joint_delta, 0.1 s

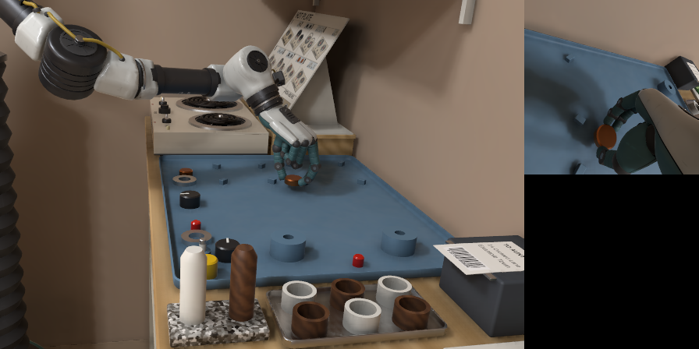R joints 10 52 67 16 -69 70, 376 -712 34, 0 0 -100, 17 -98 0, 29, tips 16 24 124, 24 69 125, 6 68 125, -10 42 56, -22 41 51. Torso joints 423. Base. Camera -475 -1248 369, 77 55 -32, 60 -80 6

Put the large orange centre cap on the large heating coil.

R489508586512450492485t501511498i499495499m500495498r500499500l500500500 B500500500
